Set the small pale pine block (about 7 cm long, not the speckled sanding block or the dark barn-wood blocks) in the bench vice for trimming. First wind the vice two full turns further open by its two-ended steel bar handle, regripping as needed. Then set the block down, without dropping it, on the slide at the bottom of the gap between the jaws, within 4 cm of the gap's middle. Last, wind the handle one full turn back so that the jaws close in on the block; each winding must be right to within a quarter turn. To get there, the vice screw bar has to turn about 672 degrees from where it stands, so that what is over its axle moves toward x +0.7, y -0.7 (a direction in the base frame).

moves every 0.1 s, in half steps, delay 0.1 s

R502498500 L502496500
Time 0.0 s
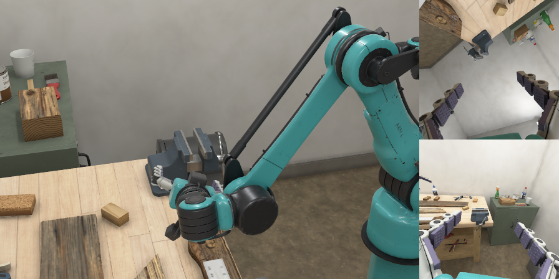C531 R592675643401516495496511599116e656589589 L490685514489531594405469499116e568602485

R502502500 L502500500
R504512500e500514502 L504510500e498514500
R504526500e500530500 L504526500e500530500
R504542500e500546502 L504544500e498546500
R502558500e500556516 L502558500e494558498
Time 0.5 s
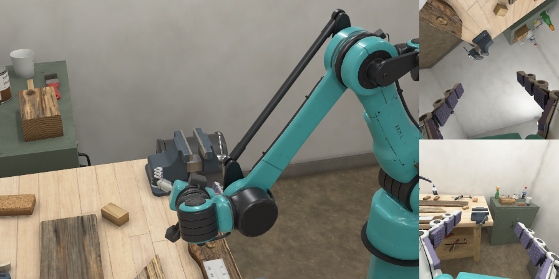C531 R592677643401516495497511599116e656593589 L490688514489531594405469500116e568605485

R502564500e499560524 L502564500e492562496
R502562502e500560518 L502560500e494562498
R504560502e500560510 L502558502e496560500
R504556500e500558504 L504556500e498558500
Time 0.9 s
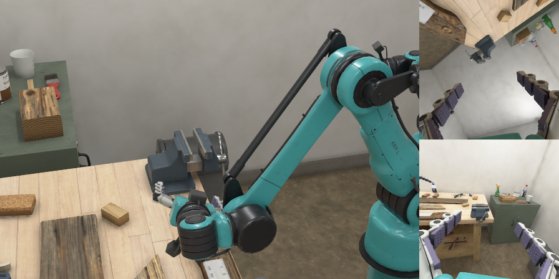C531 R591686643401516495497511599116e656600592 L490697514489531595405469499116e567613484

R504554500e500556504 L504554500e498558500
R502552500e500556498 L502552500e500556500
R502554500e500556500 L502552500e500556500
R502552500e500556500 L502550500e500556500
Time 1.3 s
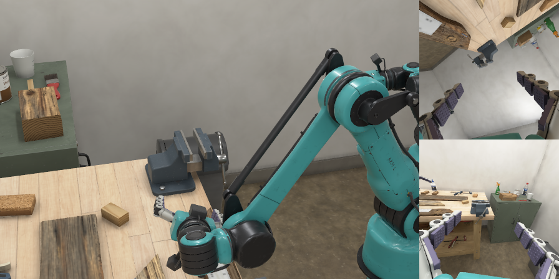C531 R592696643401516495496511599116e656609592 L490706514489531595405469499116e567622484

R502554500e500558502 L502552500e500558500
R502552500e500558492 L502550500e502556502
R504542500e500554478 L504542500e506552504
R504528500e500540480 L504526500e506538504
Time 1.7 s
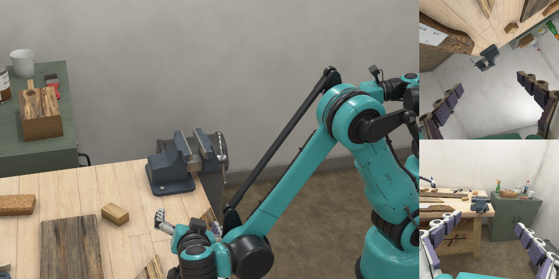C531 R592705643401516495496511599116e656618592 L490715514489531594405469500116e567631484

Re500522486 L504512500
hold
R502500500
hold
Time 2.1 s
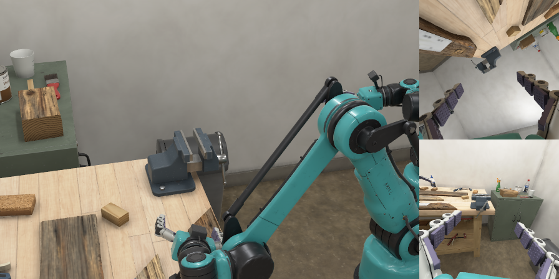C531 R592708643401516495496511599116e656623589 L490718514489531594405469500116e568635485

hold
hold
R492502496498498498494 L494500508494502498500
R478506492498494492474 L482504520486506496496
R452516485496488484500 L461512545472514493500
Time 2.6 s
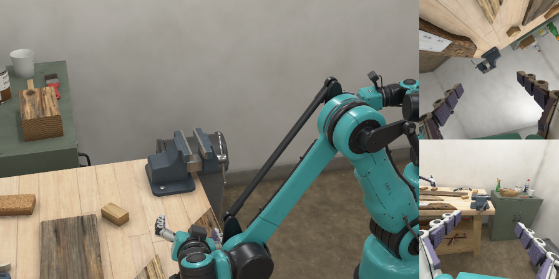C531 R591708643402517494496512599111e655623588 L489719515490533594405470500116e568635486

R426524480493484474461 L439520567458520489493
R399534472495480466500 L418526590444526487500
R381538467497478460460 L404530606432530489497
R373542463503478458475 L396530614426532496500
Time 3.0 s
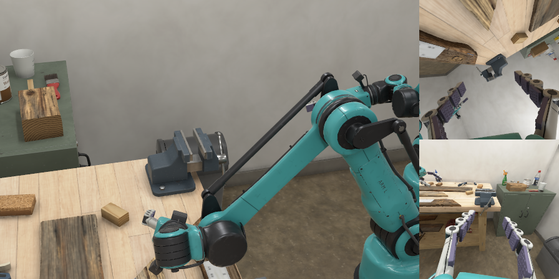C531 R578713640406530485489516598060e654623585 L479723525504554584404478518107e562637494

R369542461507478460460 L394530618422532504496
R367542461513482462500 L392530618420532512500
R367542463517484466473 L392530618422530518500
R367540463523486471500 L390528618425530526500
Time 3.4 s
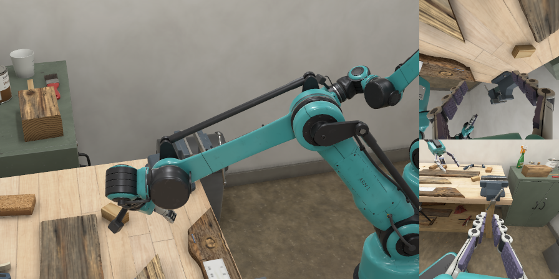C531 R560719635416548476482516597012e652623586 L464728541516580558409489540101e554642504

R369540465525490475500 L392528614429530530500
R381534467526492481500 L402524604437528531500
R399528472522494488500 L416520590447524531500
R426520478518496494500 L439512565461516525500
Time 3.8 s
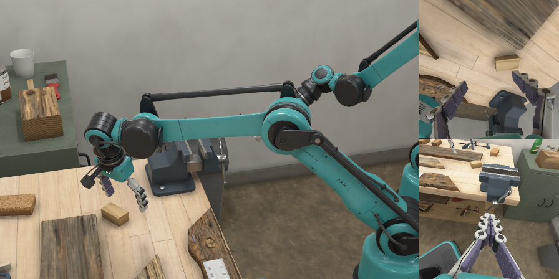C531 R538727629426564478477508597000e645624590 L447733560511597520418498557101e543656521

R452512485514498496500 L459508545474510519500
R474504491 L479502524484506512500
R488500494
R496498498
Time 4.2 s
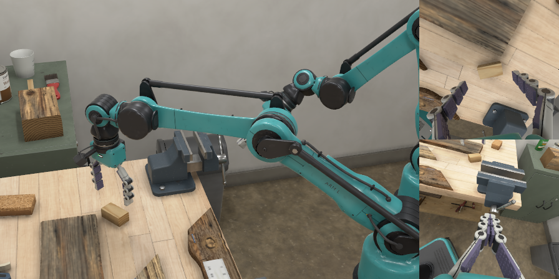C531 R528730626429568482476500597000e640625591 L438735568502600501423500564101e538667530

hold
hold
L502498500
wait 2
R504496500
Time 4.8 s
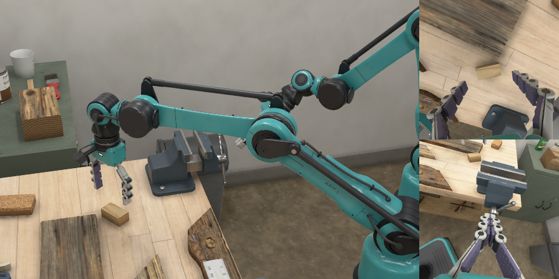C531 R528730626429568482476500597000e639625591 L438735569500600500423500564101e538667531

R504494500 L504494498
hold
hold
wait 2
R486494496 L504510498500500500489
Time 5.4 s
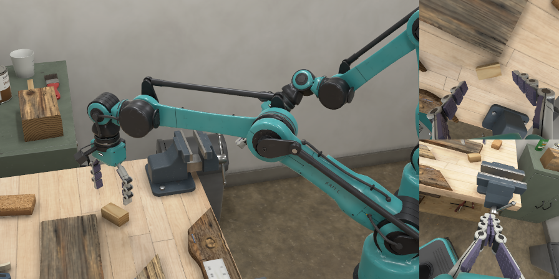C531 R528729626429568482476500597000e639625591 L438735569500600500423500564101e538667531

R468492493 L504526498
R452492489 L506544498500498500500
R444494489 L506556498
R448494497 L504556498
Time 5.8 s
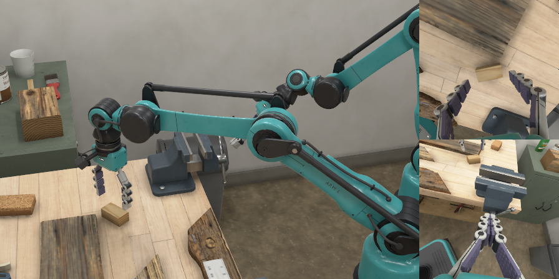C531 R521729625429569482476500597000e636625592 L438741569500600500423500564090e538667531

R456492507 L504550498
R468490519 L504536498
R479492532 L504524500500500500470
R481504554 L502512500
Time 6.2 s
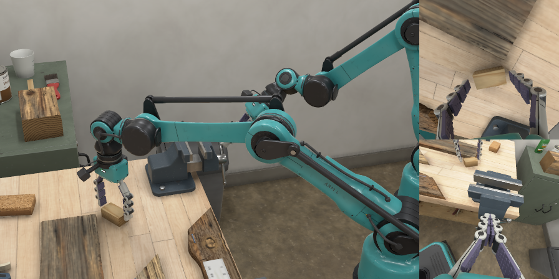C531 R515728627429568482476500597000e632627594 L438749568500600500423500564090e538668531

R478522574 L502504500
R476550583
R476578581
R481602560
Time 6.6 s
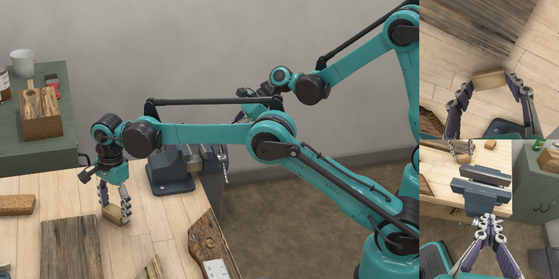C531 R512732636429568482475501597000e627630599 L439749568500600500423500564069e538668531

R489614532
R502614494
R513604460 L502498500
R524582427 L502490498
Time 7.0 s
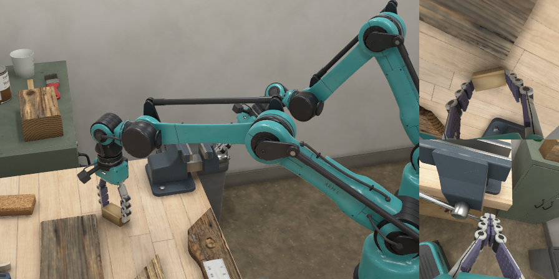C531 R511750641429568482476500597000e616638609 L438749569500600500423500564069e538668531

R532556405 L504480500
R538524391 L506460502
R538492385 L514440510500502500500
R534458389 L531422525500508500500
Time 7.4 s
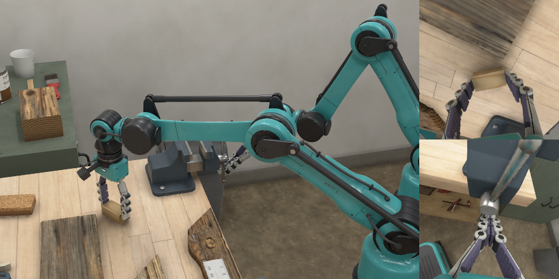C531 R516758626429568483476500597000e611639607 L439745569500600500423500564069e539667531

R530428399 L549412543500514502500
R522404426 L567408561500520502500
R513388456 L578408570500524500500
R504382492 L582408578500528500500
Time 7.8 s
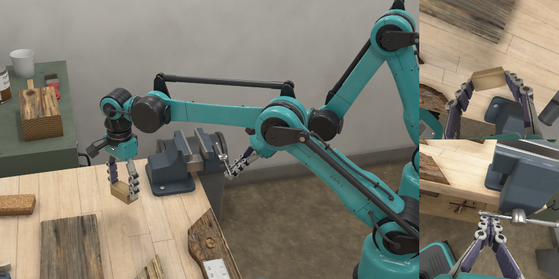C531 R520748614429569483476499597000e619632598 L446733576499600499428500570069e543660532

R495382524 L584410580500528500500
R485396556 L586412582502530500500
R480416582 L588418584502530500500
R474450603 L594436590502532498500
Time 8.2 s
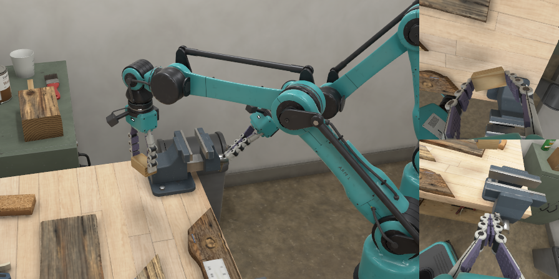C531 R518731619430569482475500597000e634626592 L461717590499600500442500581069e554651536

R470484613 L598456594500534498500
R468520611 L602474598500534498500
R470554603 L602488598500534500500
R476584583 L596496594500532500500
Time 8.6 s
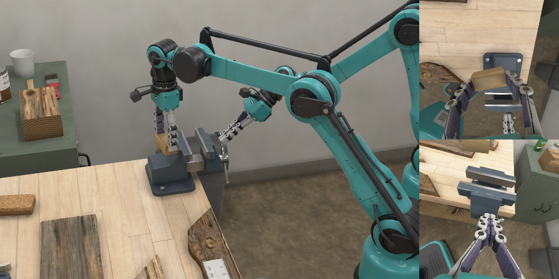C531 R515730634430569481475501597000e630628597 L475712604499600500456500590069e560647539

R481604558 L588500584500530500500
R492612522 L572502571500526498500
R506612486 L559506555500520498500
R517598452 L543506539500514498500
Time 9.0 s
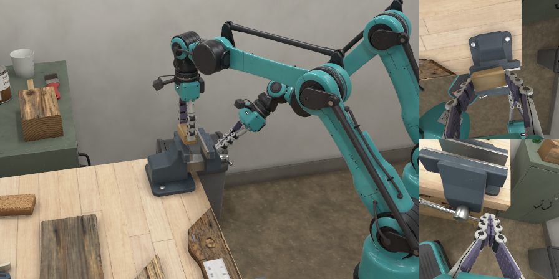C531 R512746642429568482475500597000e618636608 L488713617499600499471500596069e567645544

R526578423 L529506523502510500500
R532546401 L516504512
R536518387
R536484383
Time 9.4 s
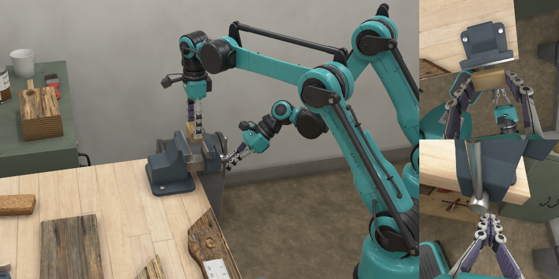C531 R516758632428568483476500597000e612640610 L492714622499600500476500597069e569645545

R532454389
R526422405
R519398430 L502494496500500500500
R509384464
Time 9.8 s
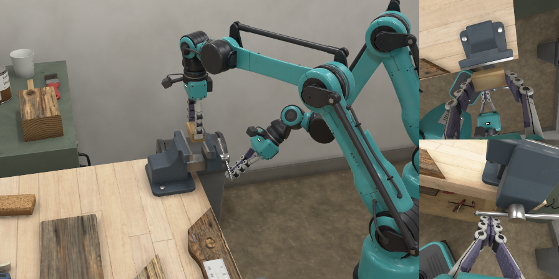C531 R521752616429569483476499597000e617634601 L493714622499600500476500597069e569645545

R502380496
R493388528
R485404554
R481432568 L500498496
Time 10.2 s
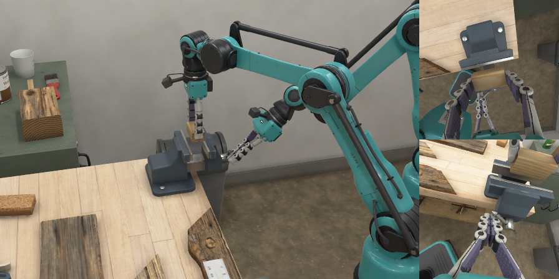C531 R521733617430569482476500597000e634626591 L493714622500600500476500597069e569645545

R482454574
R483476568
R485488556
R489496540
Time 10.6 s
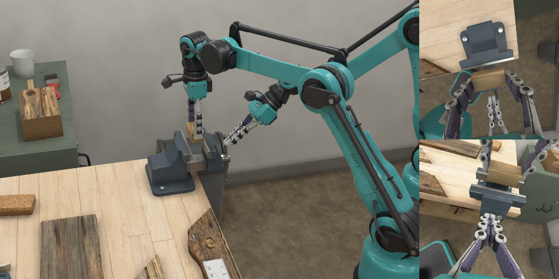C531 R518729628430569482475500597000e633626594 L493714622500600500476500597069e569645545

R491498528
R494498516
hold
R500496504
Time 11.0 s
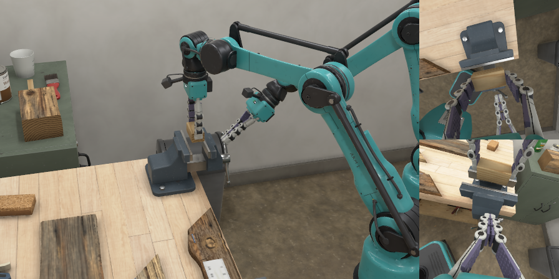C531 R517729631429568482475500597000e632627596 L493714622500600500476500597069e569645545

hold
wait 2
R504496492 L500500498
R506494484 L498508498
R509498464 L496520498
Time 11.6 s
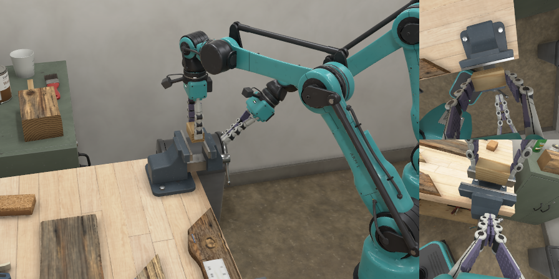C531 R517729631429568482476500597000e632627595 L492715622500600500476500597069e569645545

R511504446 L496532498
R513516432 L498546498
R514532426 L500558498
R513548432 L502564498
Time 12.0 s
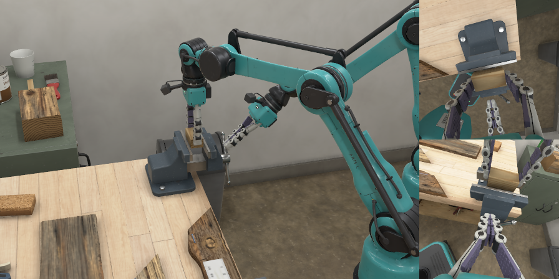C531 R518730623429568482476500597000e634626593 L492721622500600500476500597069e568646546

R511562442 L502562498
R509568458 L502554498
R507568474 L500544498
R504554486 L502530498
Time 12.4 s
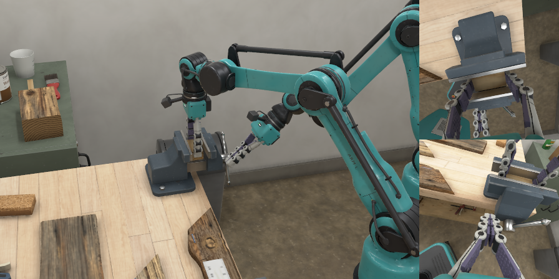C531 R520742614429568483476500597000e627629594 L492732622499600500476500597069e567647547

R502538494 L502520498
R502520498
hold
R502502500
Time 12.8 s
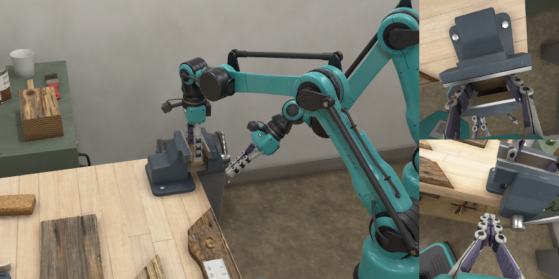C531 R520747614429568482476500597000e622631596 L492734622499600500476500597069e566648547

hold
hold
hold
L502496498
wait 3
L502498498500500500521
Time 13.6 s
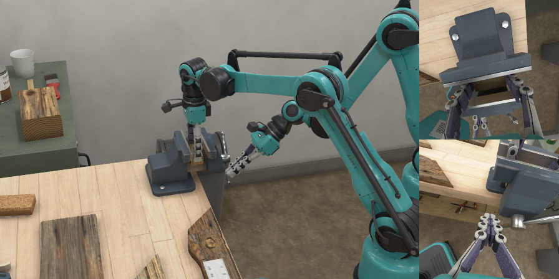C531 R520747614429568482476500597000e622631597 L492734622500600500476500597069e566648547

hold
hold
hold
hold
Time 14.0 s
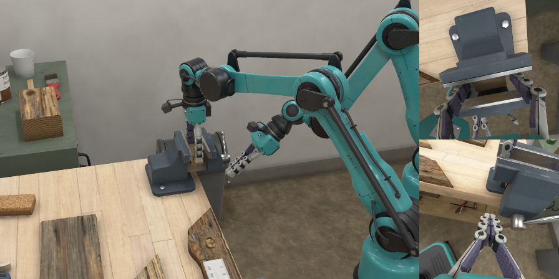C531 R520747614429568482476500597000e622631597 L492734622500600500476500597090e566648547

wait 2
L500490498
L502478498500500500503
R502504498 L502454498
R502512500 L502428498500500500505
R500530508 L502404498
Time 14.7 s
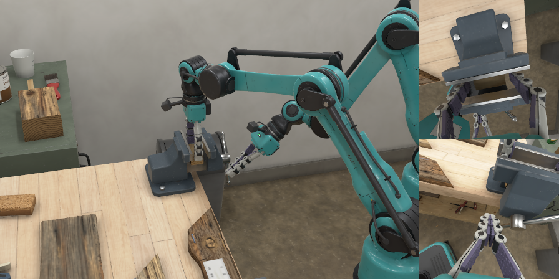C531 R520748614429568482476500597000e621631597 L492730622500600500476500597094e567647547

R498546520 L502386494
R493556544 L505388470508500510500
R487556568 L507402442518502520504
R484538588 L510426410527502529500
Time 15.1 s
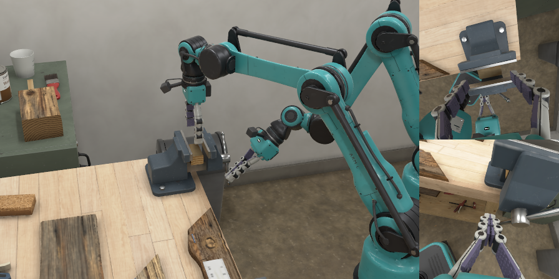C531 R519754617429568482476500597000e616635601 L492716621499600500476499597095e569644545

R478516604 L512450388531502535500
R474486611 L513468378531500539500
R474456607 L515476376529500541500
R476426591 L514480388523498538500
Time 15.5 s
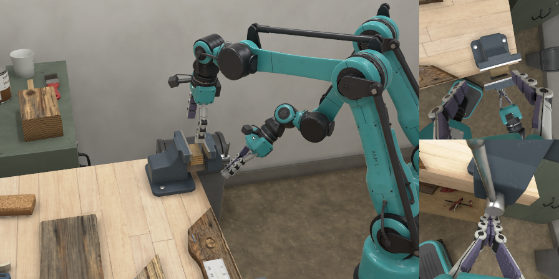C531 R517758631429568482475500597000e612640609 L493706605482597516479480596099e585629525

R481402566 L512484400519498534500
R489388532 L510486424513496526500
R496380502 L509490444508498520500
R505386468 L505492466
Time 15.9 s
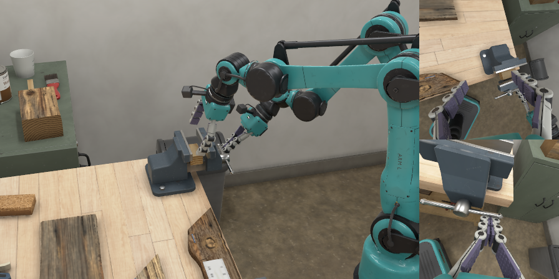C531 R514744643430569482475500597000e621634607 L495703588462588528484464592099e604623508

R511396438
R518422410
R522450392
R524488383
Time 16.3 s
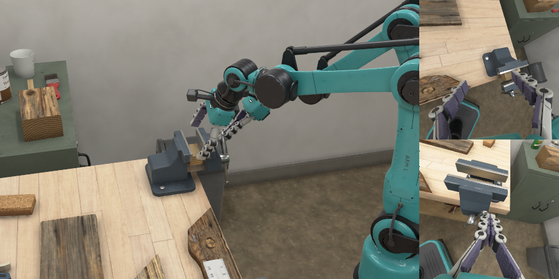C531 R515731636430569482476500597000e629629599 L495703585459587529485463591099e606623506

R522518382
R518554394
R512580410
R507596440
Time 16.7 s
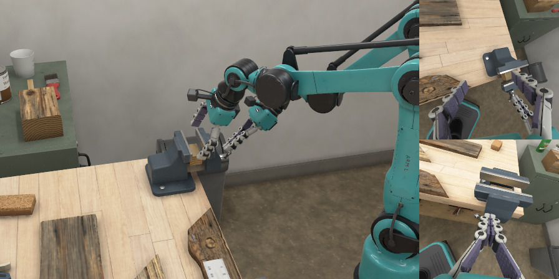C531 R519734618429568484476499597000e631627592 L495703585459587528485463592099e606623506

R499600468
R498588496
R496572514
R498550522
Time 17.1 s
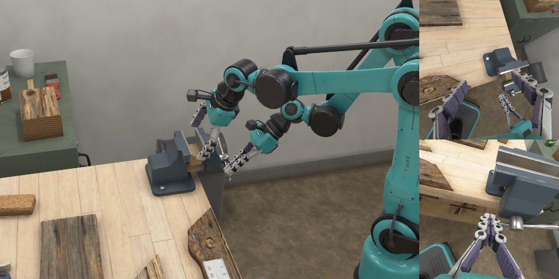C531 R518749613429568483476499597000e619633598 L495703585459587528485463591099e606623506

R500530522500500498523 L504496498
R522510518
R546494513500500500540 L502498498
R572472514500500500540
